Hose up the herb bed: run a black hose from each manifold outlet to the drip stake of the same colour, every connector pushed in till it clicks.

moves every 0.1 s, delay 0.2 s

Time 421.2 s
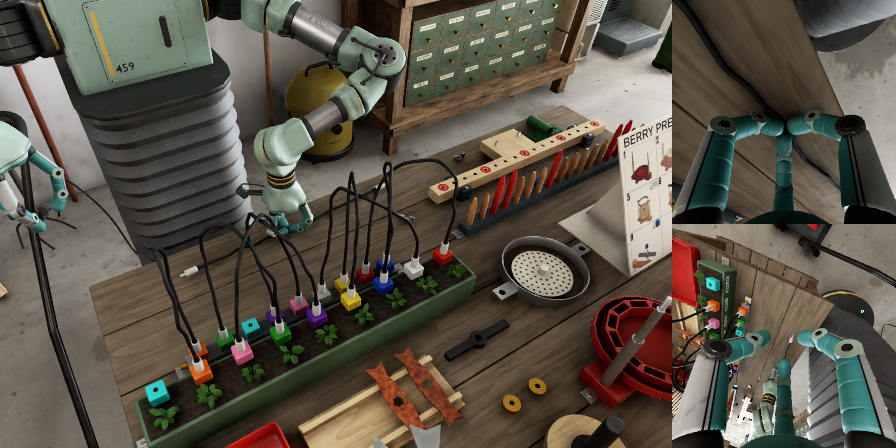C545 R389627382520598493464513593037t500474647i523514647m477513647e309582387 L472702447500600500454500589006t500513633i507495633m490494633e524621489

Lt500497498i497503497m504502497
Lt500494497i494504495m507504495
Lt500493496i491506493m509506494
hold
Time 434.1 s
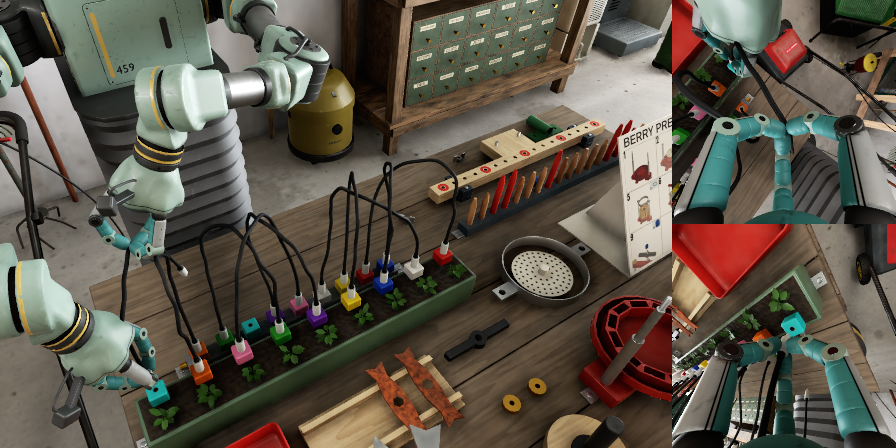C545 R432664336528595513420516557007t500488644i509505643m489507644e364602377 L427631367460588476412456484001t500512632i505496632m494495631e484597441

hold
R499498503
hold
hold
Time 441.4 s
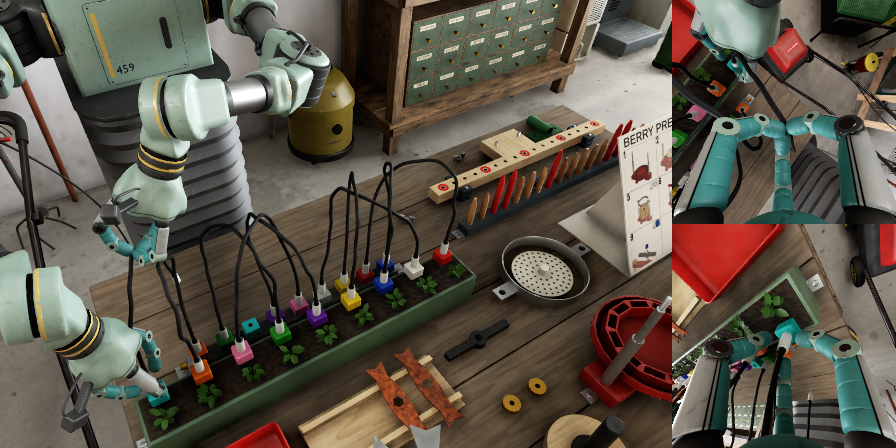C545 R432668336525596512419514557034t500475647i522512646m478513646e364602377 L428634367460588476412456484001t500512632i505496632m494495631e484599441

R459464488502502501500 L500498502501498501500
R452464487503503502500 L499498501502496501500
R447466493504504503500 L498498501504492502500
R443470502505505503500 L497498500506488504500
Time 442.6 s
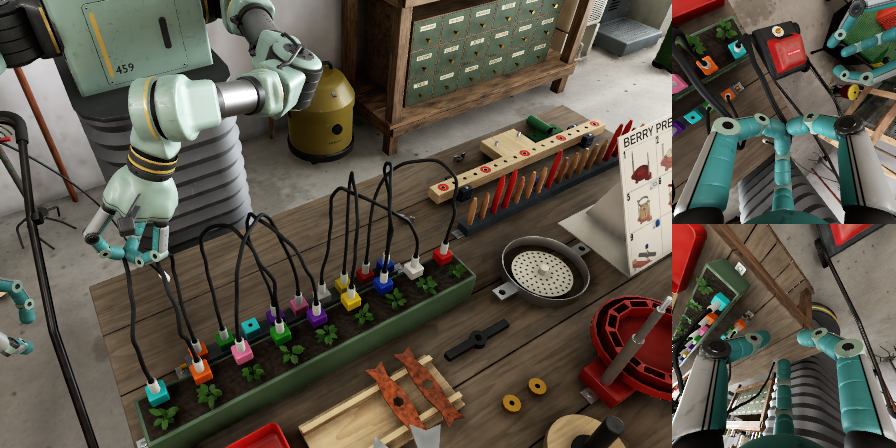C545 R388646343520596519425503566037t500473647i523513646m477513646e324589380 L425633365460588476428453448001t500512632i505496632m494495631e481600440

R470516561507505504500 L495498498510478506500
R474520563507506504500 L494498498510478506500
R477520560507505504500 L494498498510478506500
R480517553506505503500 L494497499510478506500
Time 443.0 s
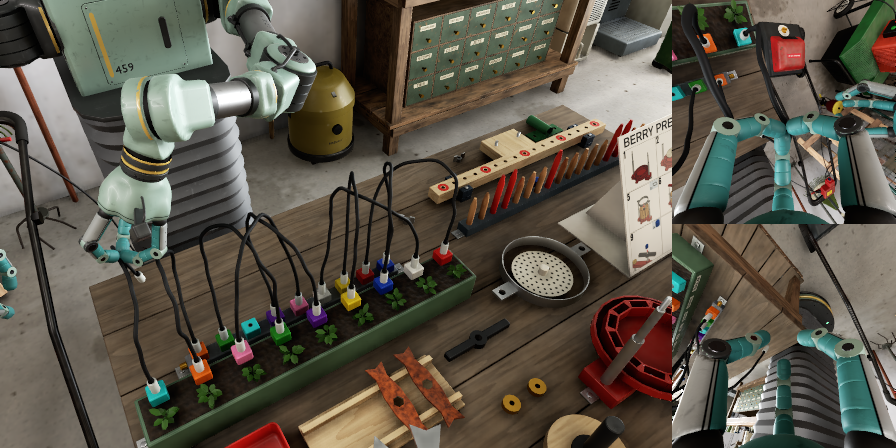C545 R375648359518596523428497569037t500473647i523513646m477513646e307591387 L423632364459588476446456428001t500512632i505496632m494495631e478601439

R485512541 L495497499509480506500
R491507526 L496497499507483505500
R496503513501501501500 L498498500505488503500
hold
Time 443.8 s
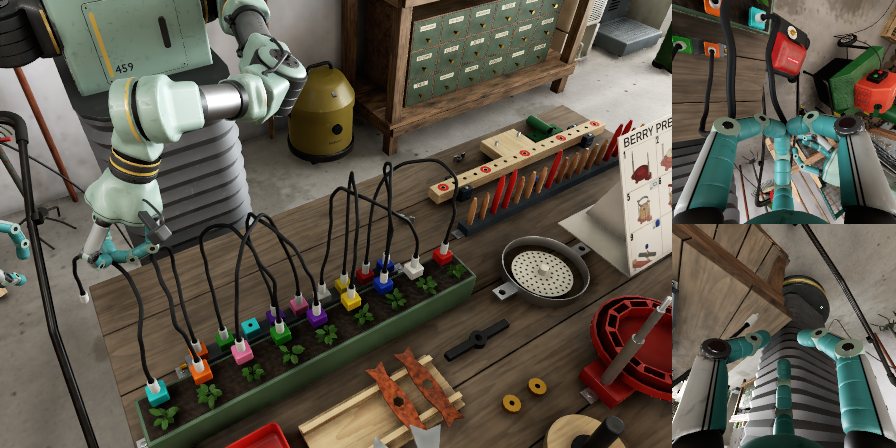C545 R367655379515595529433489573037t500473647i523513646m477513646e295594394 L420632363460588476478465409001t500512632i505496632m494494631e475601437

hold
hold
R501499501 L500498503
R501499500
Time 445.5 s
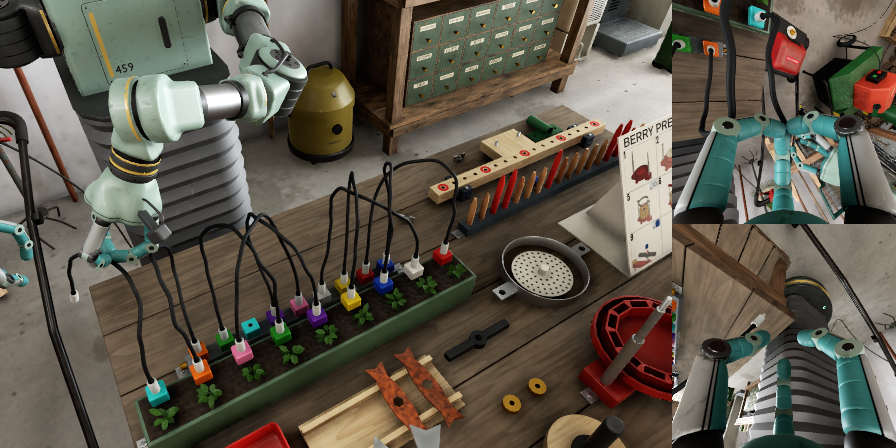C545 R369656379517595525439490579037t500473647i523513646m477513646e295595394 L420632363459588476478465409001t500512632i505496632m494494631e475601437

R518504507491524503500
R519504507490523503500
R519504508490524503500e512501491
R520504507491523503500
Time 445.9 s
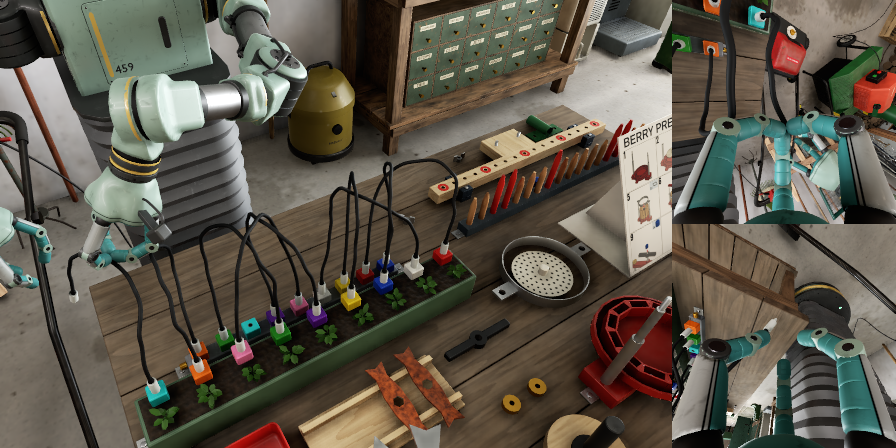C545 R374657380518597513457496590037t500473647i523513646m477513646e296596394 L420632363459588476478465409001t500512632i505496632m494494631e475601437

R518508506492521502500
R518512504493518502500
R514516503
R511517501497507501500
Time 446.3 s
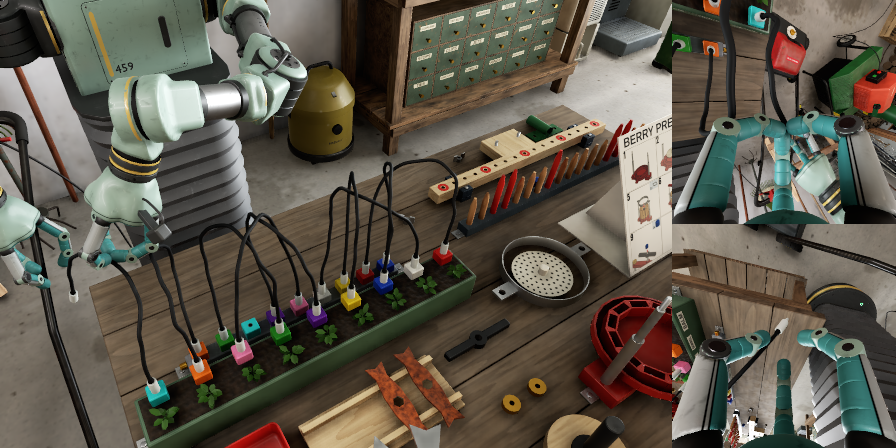C545 R380659382516599498483505598037t500473647i523513646m477513646e302597390 L420632363459588476478465409001t500512632i505496632m494494631e475601437

R506512500
hold
hold
hold
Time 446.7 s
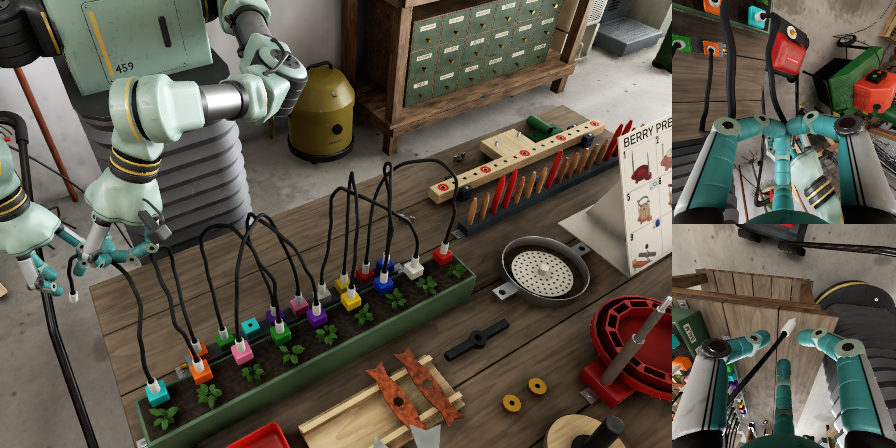C545 R384665382515599493492508599037t500473647i523513646m477513646e305599388 L420632363459588476478465409001t500512632i505496632m494494631e475601437

hold
R501504501
R501511501500500501500
R501520501500500502500
R502525501
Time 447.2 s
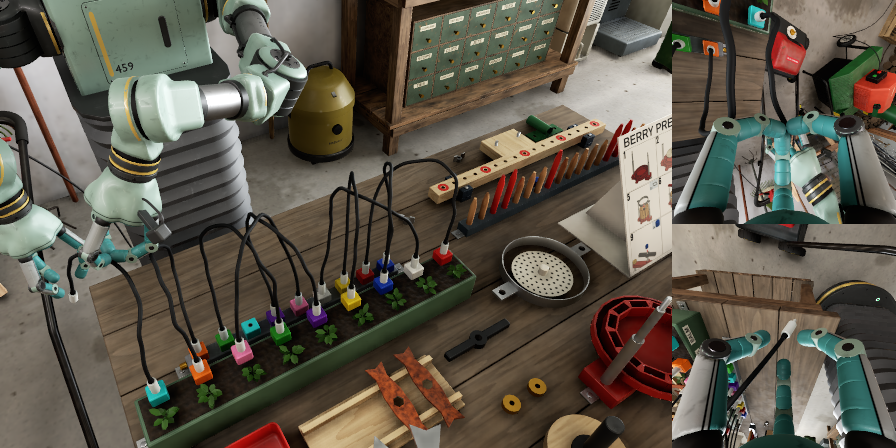C545 R384665381515599493492508599037t500473647i523513646m477513646e305599388 L420632363459588476478465409001t500512632i505496632m494494631e475601437

R502523501
R502518501
R501510501
hold
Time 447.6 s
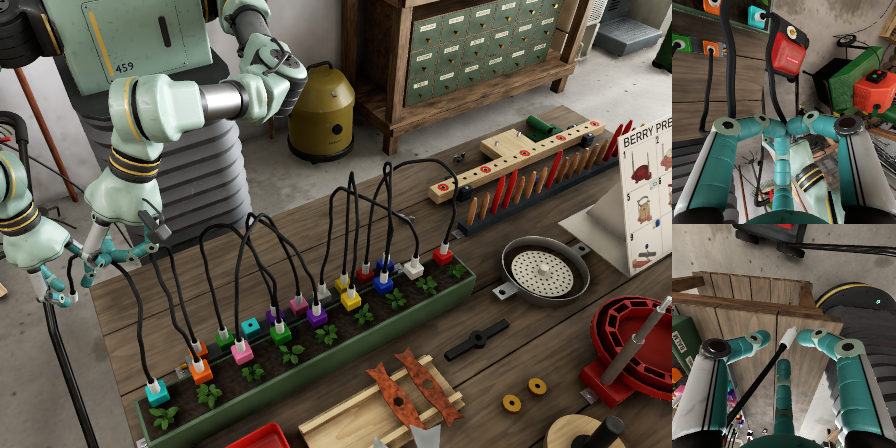C545 R384673381513599494491508599037t500473647i523513646m477513646e307603387 L420632363459588476478465409001t500512632i505496632m494494631e475601437

hold
Rt500504500i497499500m503498500
Rt500512500i490495500m510495500
Rm510495500
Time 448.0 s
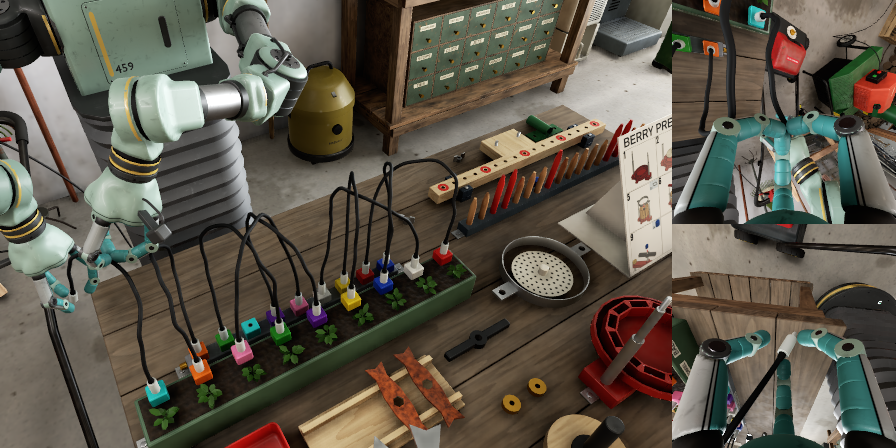C545 R384675381513599493492508599037t500474647i523513646m477513646e307604387 L420632363459588476478465409001t500512632i505496632m494494631e475601437

Rt500508497i490494496m510494496
Rt500502500i498499500m502499500
Rt500507497i492495496m508495496
Rt500517492i481489488m519489488
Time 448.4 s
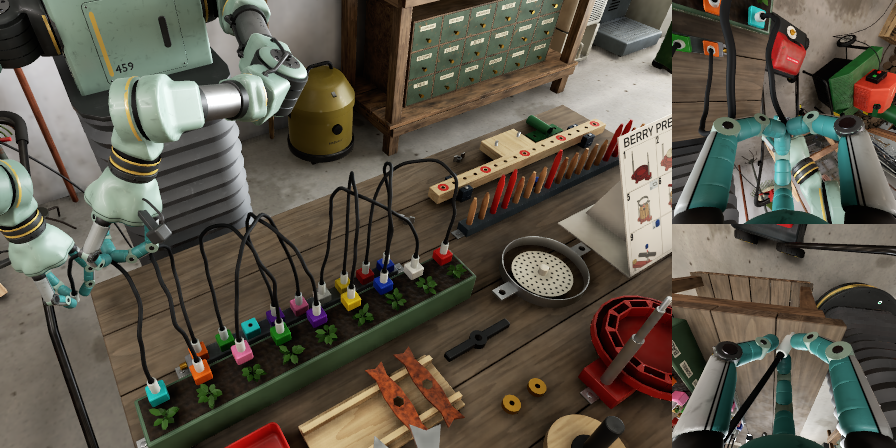C545 R384675381513599493492508599013t500485645i513507645m487507645e307604387 L420632363459588476478465409001t500512632i505496632m494494631e475601437

Rt500525485i471483477m529483477
Rt500524484i471484476m529483475
Rt500525483i470483474m531482474
Rt500525482i470483473m531482473
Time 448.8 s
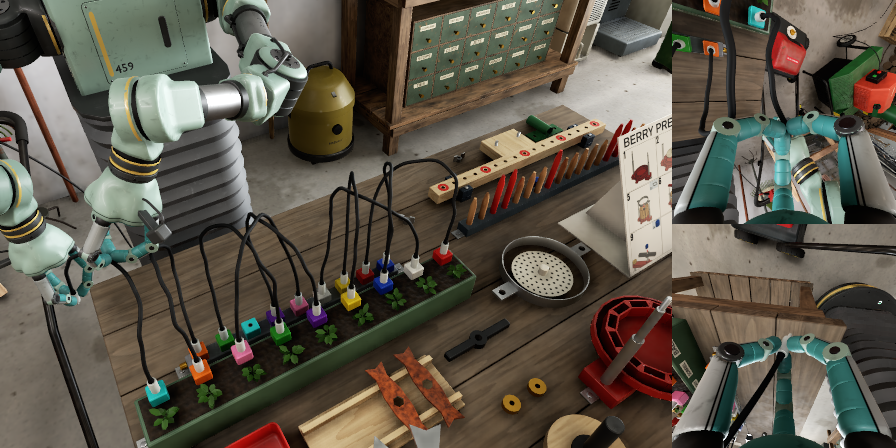C545 R384675381513599493492508599008t500488645i510506644m489507644e307604387 L420632363459588476478465409001t500512632i505496632m494494631e475601437

Rt500525483m531481473
hold
hold
Ri469482473 Lt500495497i494504495m504505496
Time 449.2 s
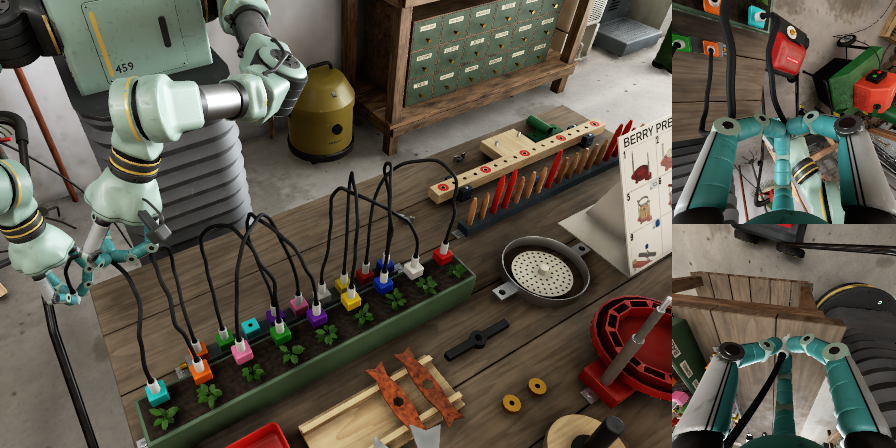C545 R384675381513599493492508599007t500489644i510506644m490507644e307604387 L420632363459588476478465409001t500512632i505496632m494494631e475601437

Lt500504499i504498499m495499499
Lt500514501i516492501m485493501
Lt500516501i519490501m482491502
Lt500512501i519490501m485492502
Li514492500m492496501
hold
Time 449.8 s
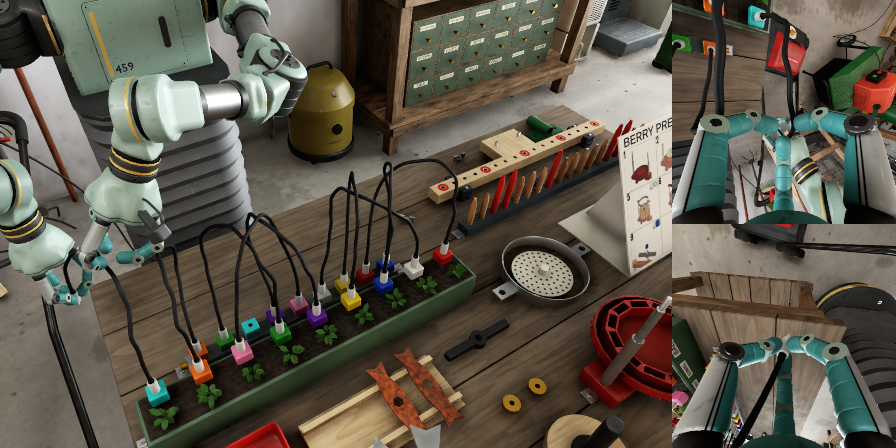C545 R384675381513599493492508599007t500489644i510506644m490507644e307604387 L420632363459588476478465409026t500524633i517490632m483489632e475601437

Li505497500
Li502499500
Lt500500499i499500500
Li498501500
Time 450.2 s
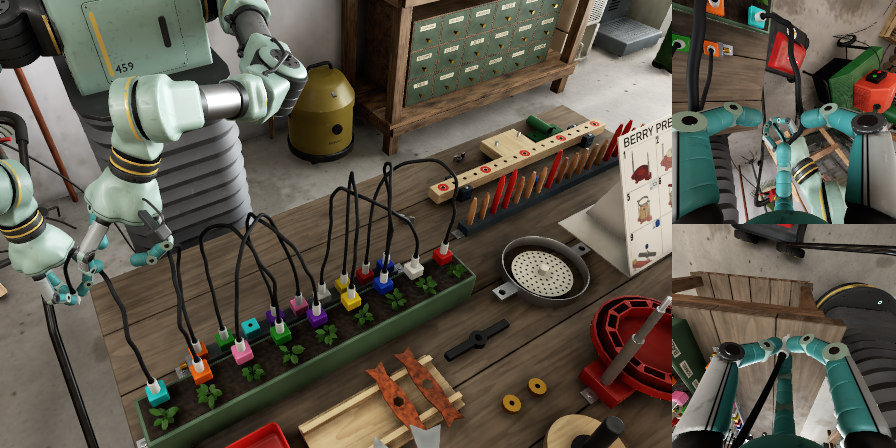C545 R384675381513599493492508599007t500489644i510506644m490507644e307604387 L420632363459588476478465409046t500529633i531483632m475485633e475601437

Li497502501
Li497502500
Li496502500
hold
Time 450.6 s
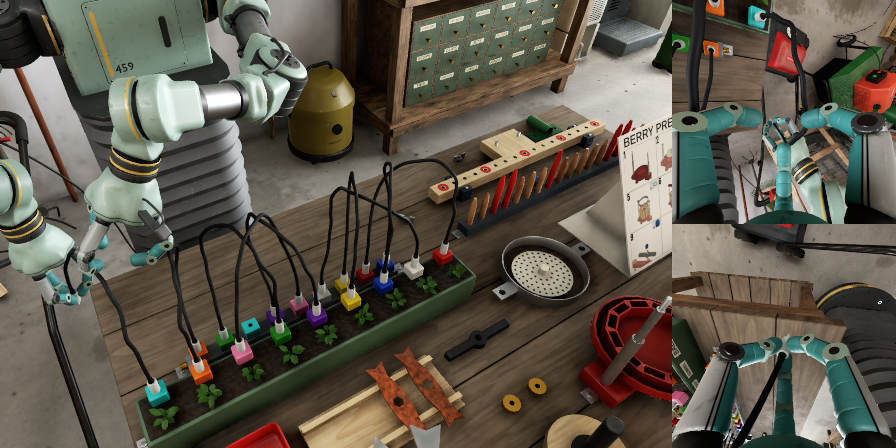C545 R384675381513599493492508599007t500489644i510506644m490507644e307604387 L420632363459588476478465409045t500529632i529483632m475485633e475601437

Li497502500
L501497503
L503493504
L506486506
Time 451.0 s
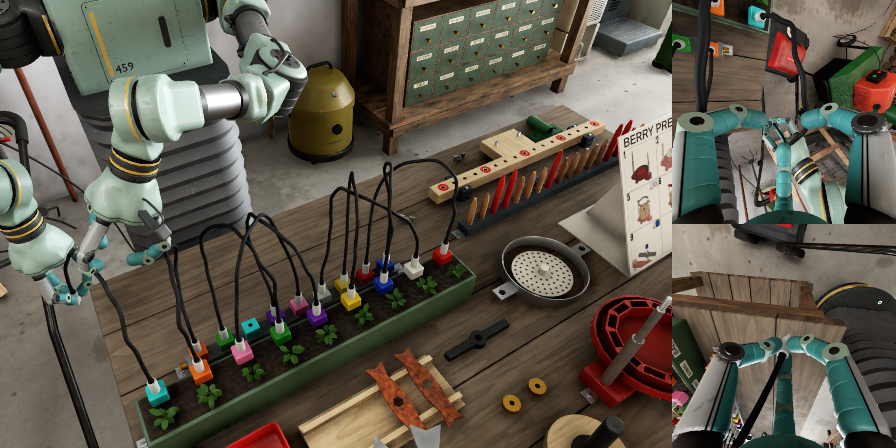C545 R384675381513599493492508599007t500489644i510506644m490507644e307604387 L420632363459588476478465409041t500529632i525486632m475485633e475601437

Ri469483473m530480473 L510478507
R504498501 L517473511
R509497502499501500500 L525472516
R518496503499503500500 L536475524e532492514
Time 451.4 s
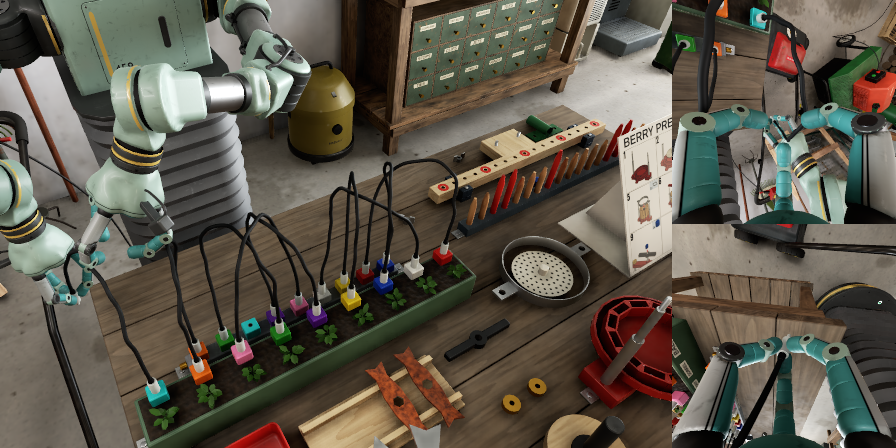C545 R384675381513599493492508599007t500489644i510506644m490507644e307604387 L422628364459588476478465409041t500529632i524486632m475485633e476599438

R528495505498505499500 L548481530i501499500e540499519
R535495506498507499500 L556486535500501500500
R540494506498507498500 L558490538500502499500
R541494507498508498500e540502485 L553492539500507498500
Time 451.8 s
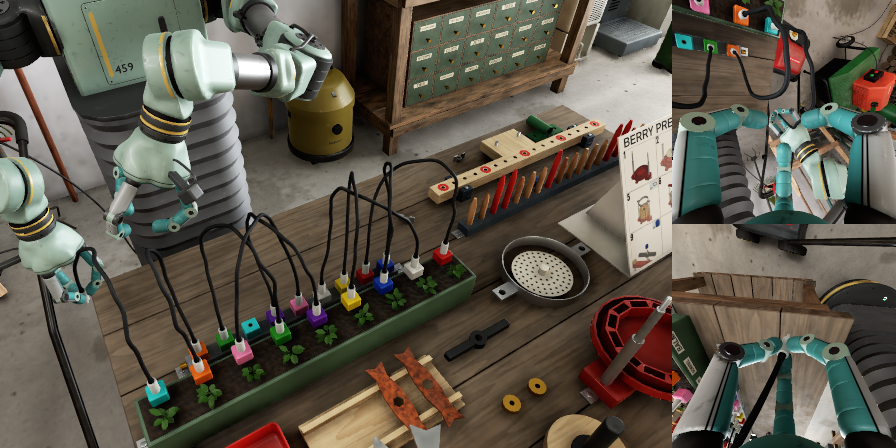C545 R391674382514599491496509599007t500489644i510506644m489507644e314605384 L435620372459588476478465409041t500529632i525486633m475485633e489597444

R541495507498507497500 L544495538499513496500
R540495507498508498500 L535496537499518494500
R540495506498508498500 L529498536498522493500
R541494506498508498500 L526498535498524492500
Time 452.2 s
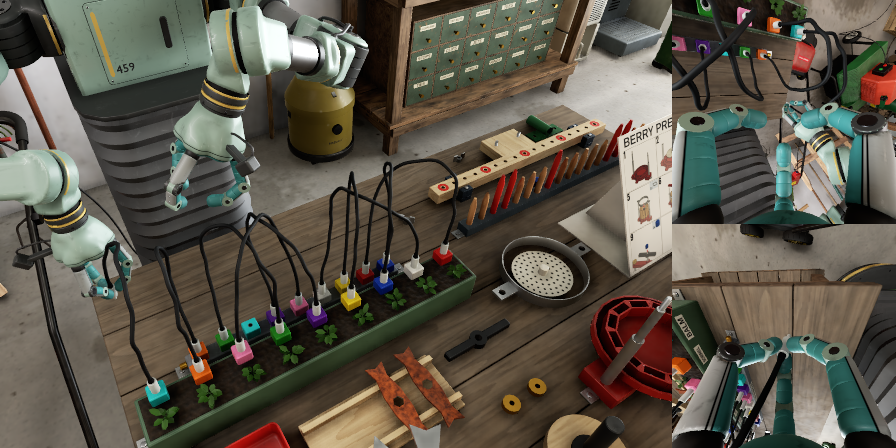C545 R403673383515598489503511599007t500489644i510506644m489507644e323606381 L449619382460589478470465411042t500529632i525485633m475485633e500597451

R541494506498507497500 L526499535498524492500
R541494506498507497500 L526499535498524492500
R541494507498507497500 L526498536498524493500
R541494507498508498500 L526499536498525493500
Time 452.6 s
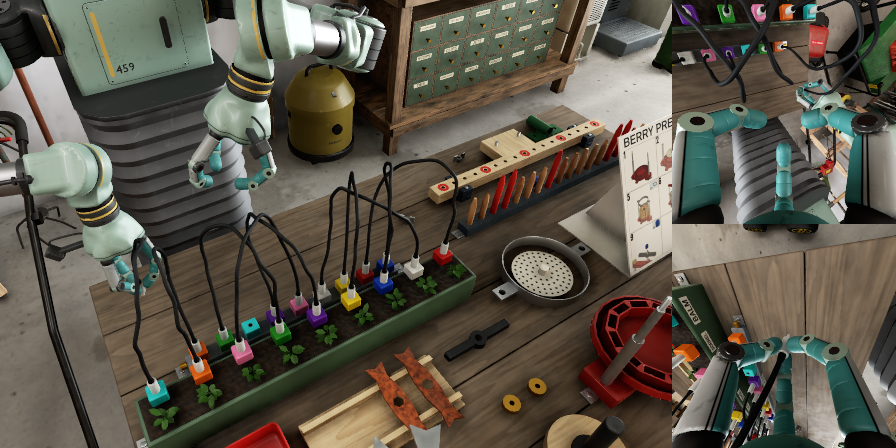C545 R417672385516598485512513598007t500489644i510506644m489507644e339608377 L459618394463592486444466425042t500529632i525485633m475485633e510592460

R541494507498508498500 L526498536498525493500
R541494506497508498500 L526499535498525492500
R541494506497507498500 L526499535498524492500e516489523
R541494506498507498500 L525499535498524492500
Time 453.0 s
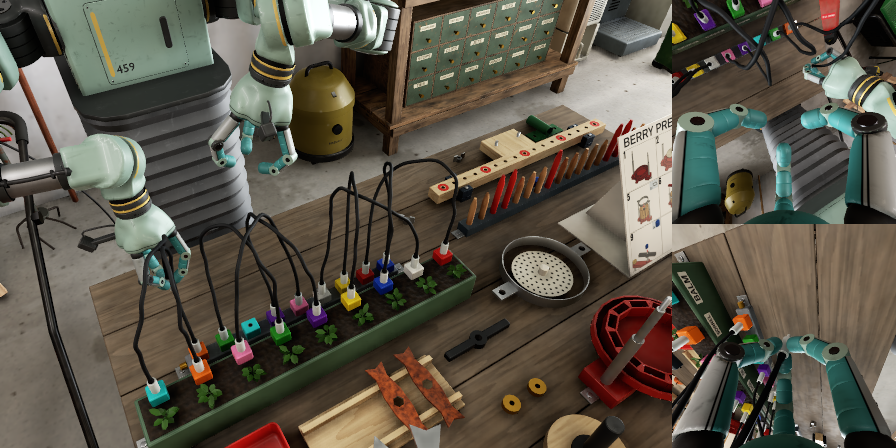C545 R430670387517597482521514597007t500489644i510506644m489507644e352609377 L467619405468595493423470443042t500529632i525485633m475485633e516587468

R541494506498507497500 L524499535498524492500
R540495505498507497500t500524484i468484473 L524498535498525492500
R539495503498507498500 L524499535498525492500
R538498495498506498500 L525499535498525492500
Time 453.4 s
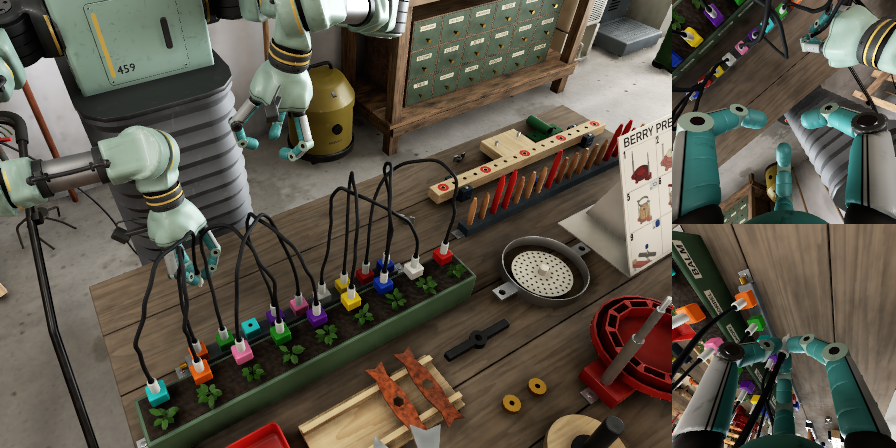C545 R443669388518596478529516594007t500489644i510506644m489507644e365609378 L475619416475597498409476466042t500529632i525485633m475485633e521584476

R537501484 L525499535498524492500
R535505473 L525499535498524492500
R532509467 L524499535498524493500
R526513470t500525483i470482473m532482473 L523499535498524493500
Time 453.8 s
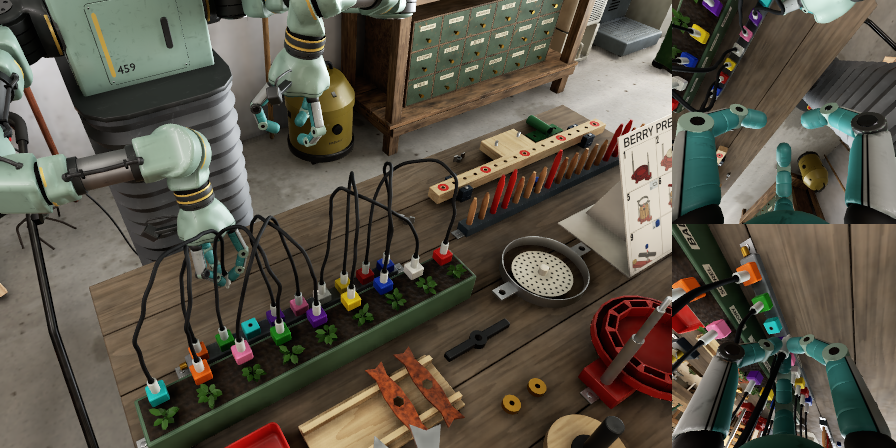C545 R453669386518595476534517593007t500489644i510507644m489506644e374609380 L483619425483598501402483489042t500529632i525485633m475485633e525580483

R517518478 L523499535498525492500
R509521488 L523499535498525492500
R503520495 L524499535498524492500
R500515498 L521499531498522493500
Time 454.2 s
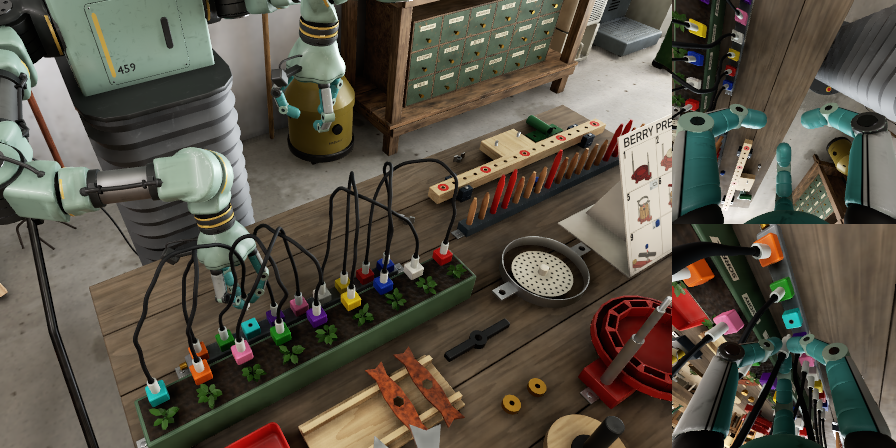C545 R462673377518595476534517592007t500489644i510506644m489507644e380611382 L491619436491600502402491515042t500529632i525485633m475485633e529577494

R499510500 L517499525498517494500
L510498517499512496500
L505498509
L501498504500503499500
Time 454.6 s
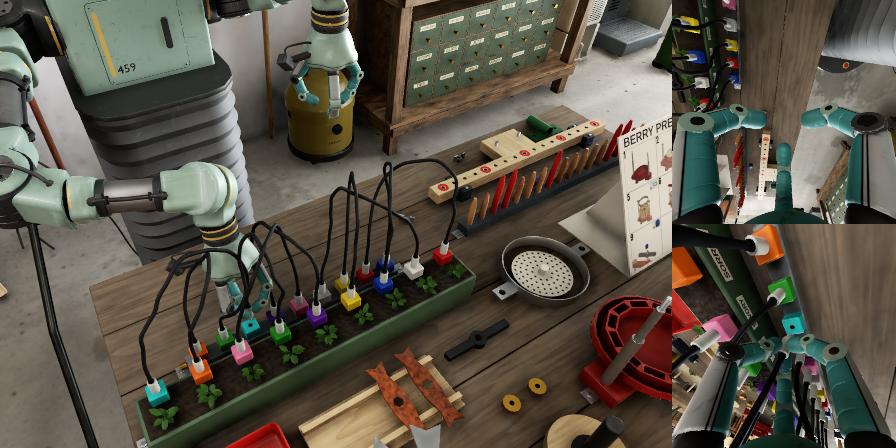C545 R462678376518595476534517592007t500489644i510506644m489507644e381615384 L498619446499600500408499539042t500529632i525485633m475485633e531574507

hold
hold
hold
hold
hold
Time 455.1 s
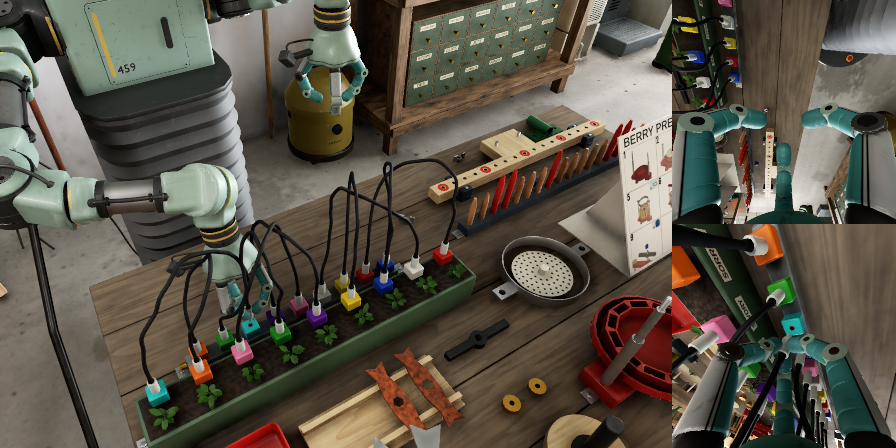C545 R462678376518595475534517592007t500489644i510506644m489507644e381616384 L499619447500600500409500541042t500529632i525485633m475485633e531574508

R497500499 L497498499
hold
hold
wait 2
R498501500502501500500
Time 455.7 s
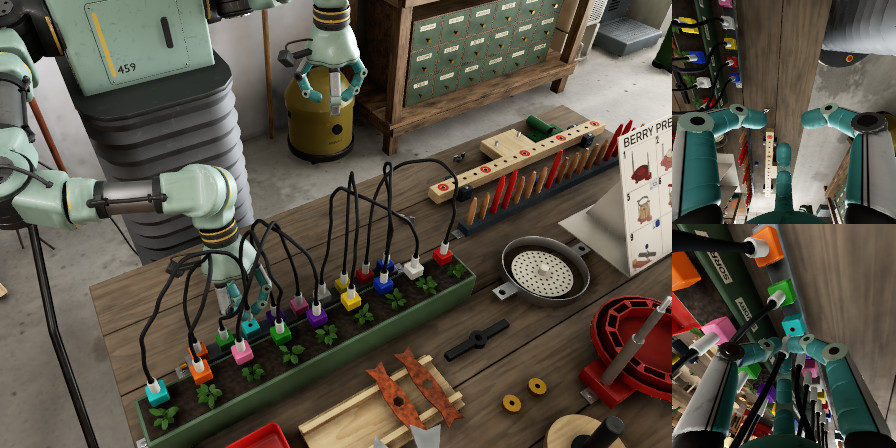C545 R462679376518595475534517592007t500489644i510506644m489507644e381616384 L499619447500600500409500541042t500529632i525485633m475485633e531573507

R497503500503501500500
R497505500504501501500
R497508500 L498499500
R498509500
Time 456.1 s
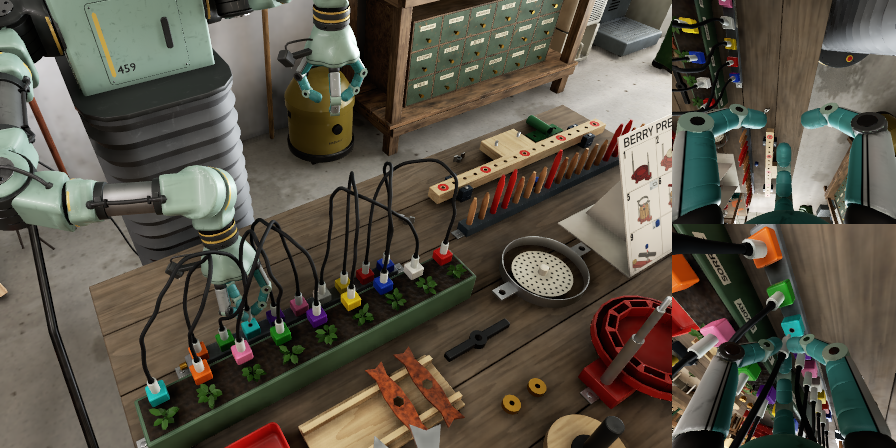C545 R462680376518596477535516592007t500489644i510506644m489507644e381616384 L499619447500600500409500541042t500529632i525485633m475485633e531573507

R499510501
R499508500
R498507501
R498505500
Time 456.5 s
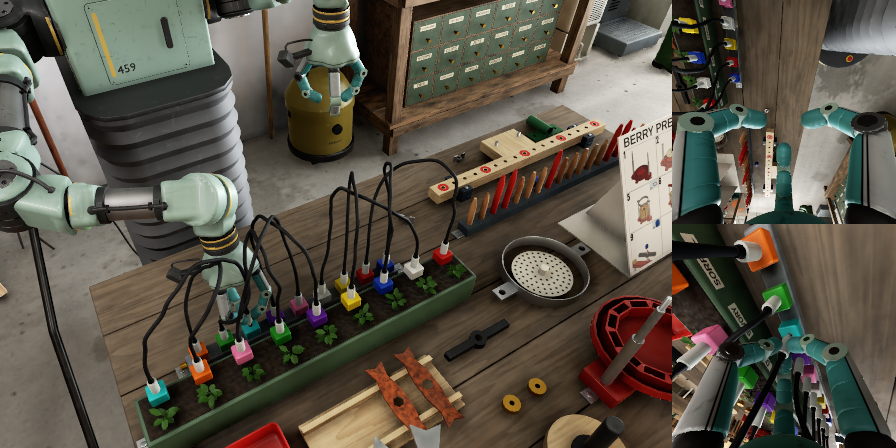C545 R462682376517596478535515593007t500489644i510506644m489507644e381618384 L499619447500600500409500541042t500529632i525485633m475485633e531574507

hold
hold
hold
hold
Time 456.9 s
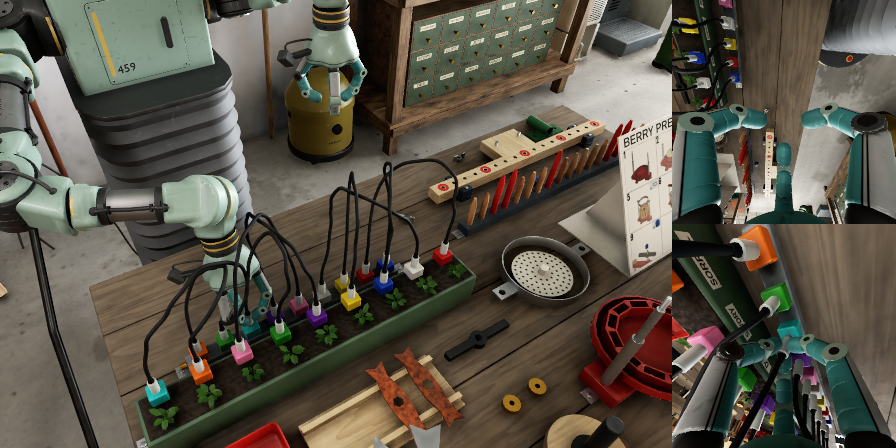C545 R462683376517596478535515593007t500489644i510506644m489507644e381618384 L499619447500600500409500541042t500529632i525485633m475485633e531574507

hold
R498504500
R498505500
R498507500
R497510500
R497513500
R497515500
R497515500501500500500
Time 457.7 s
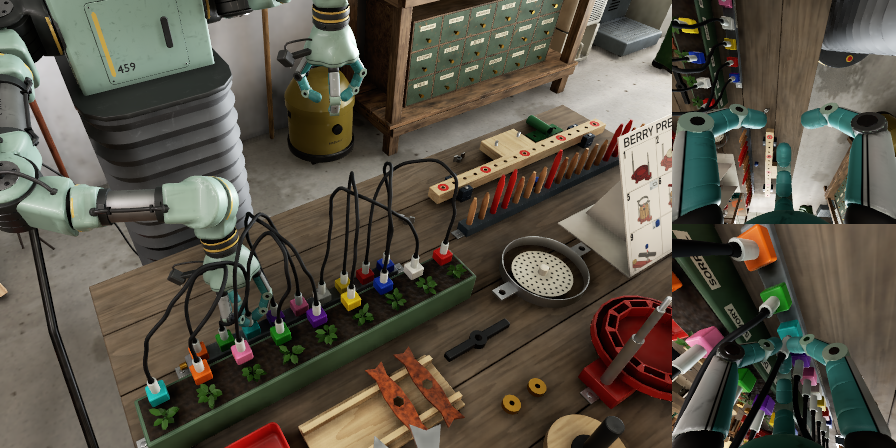C545 R462684376517596478535515593007t500489644i510506644m489507644e381619385 L499619447500600500409500541042t500529632i525485633m475485633e531574507

R497517500
R497517500
hold
hold
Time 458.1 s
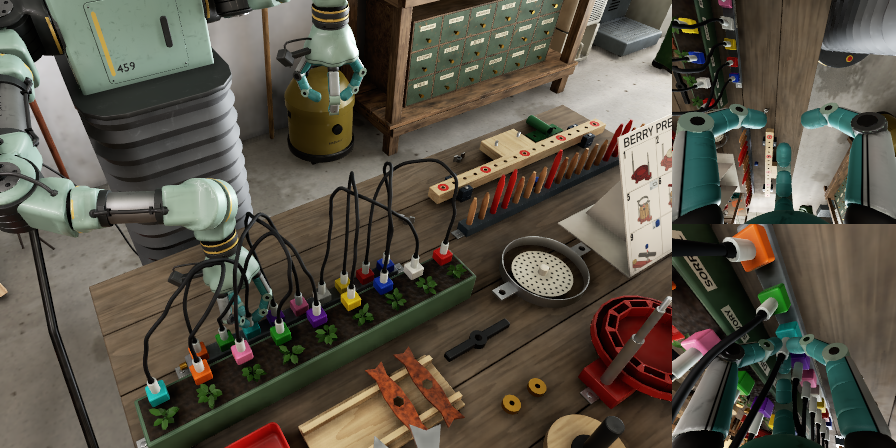C545 R462685376518596478535515593007t500489644i509506644m489506644e381620385 L498619447500600500409500541042t500529632i525485633m475485633e531574507

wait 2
R497510500
R497508500
R497505500
R498501500
R498499500
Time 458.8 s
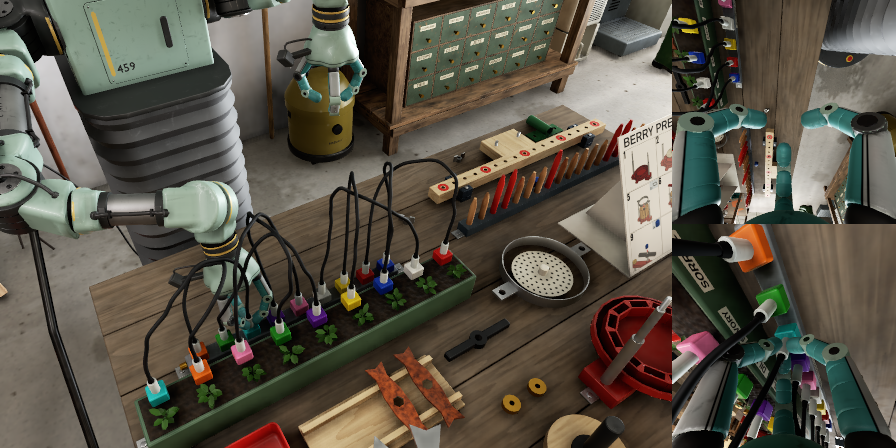C545 R462685376518596478535514593007t500489644i509506644m489506644e381620385 L499619447500600500409500541042t500529632i525485633m475485633e531574507

R498497500
hold
hold
hold
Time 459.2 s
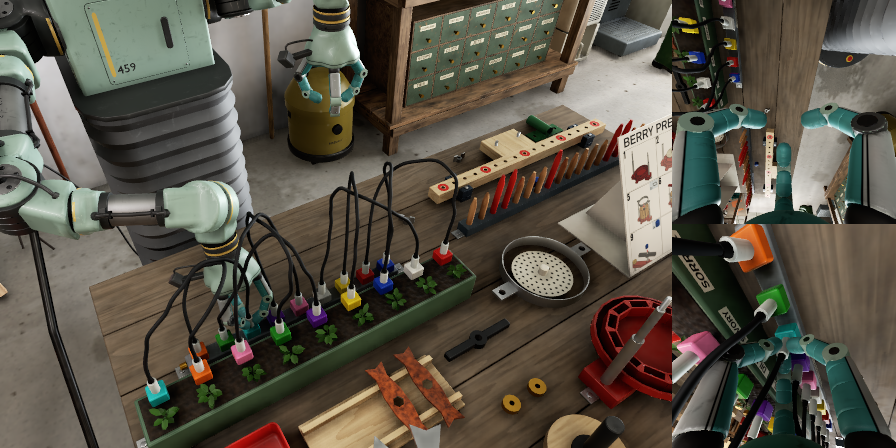C545 R462685376517596479535514593007t500489644i509506644m489506644e381620385 L499619447500600500409500541042t500529632i525485633m475485633e531574507

hold
hold
hold
hold
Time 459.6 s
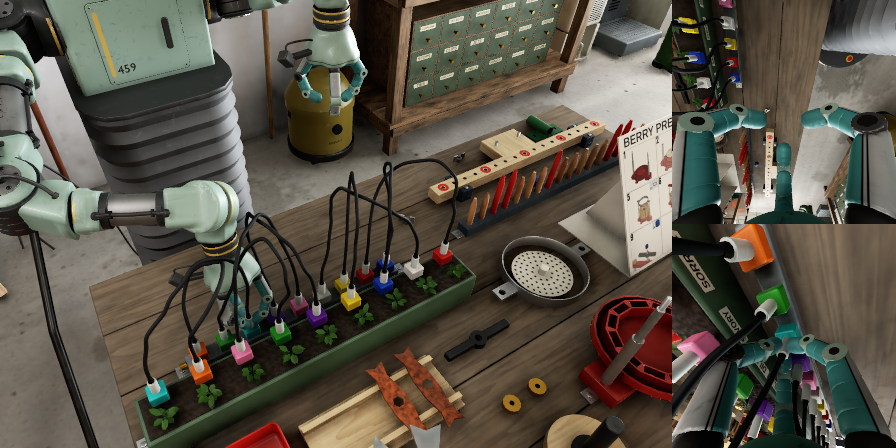C545 R462685376517596479535514593007t500489644i509506644m489507644e381620385 L499619447500600500409500541042t500529632i525485633m475485633e531573507

hold
Rt500520486i475485479m527484478
Rt500505496i490493493m512493492
Rt500491501i507503501m495503501
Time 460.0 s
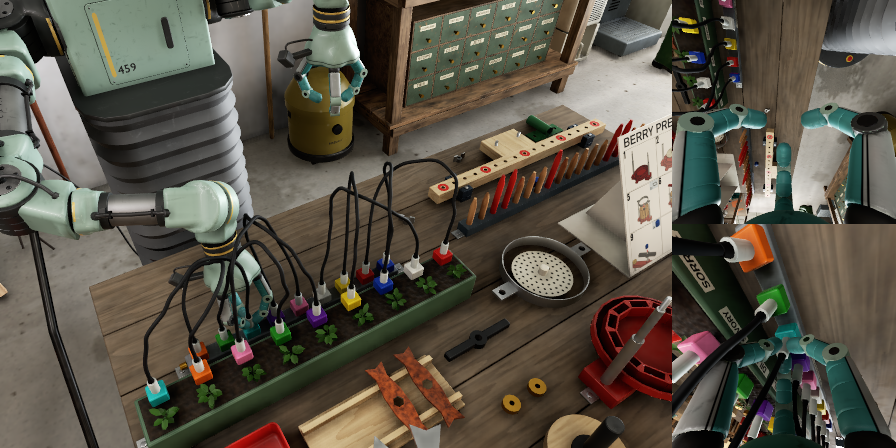C545 R462685376517596479535514593007t500489644i509506644m489507644e381620385 L499619447500600500409500541042t500529632i525485633m475485633e531573507

Rt500487502i512506502m490506502
Rt500487503i513507503m489507503
Rt500490502i508504502m491506502
Rt500493501i502501501m494504501
